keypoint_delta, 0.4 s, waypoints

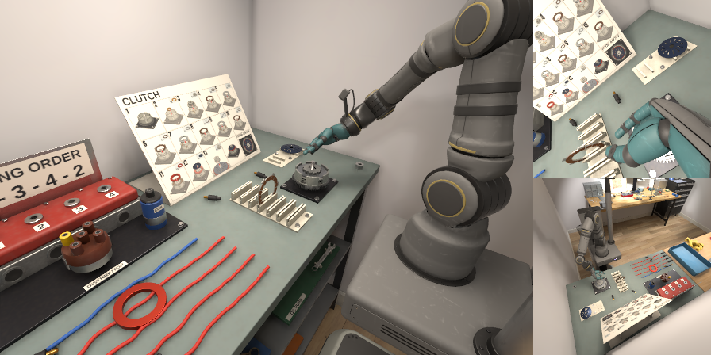R 125 316 679, -72 36 -59, -28 63 72, 6, tips 12 26 105, 13 53 105, 5 37 62. Base. Camera 452, 2 51 86, 100 -3 0

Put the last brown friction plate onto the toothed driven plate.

R423462482562569491544556500t500500500i500500500m500500500
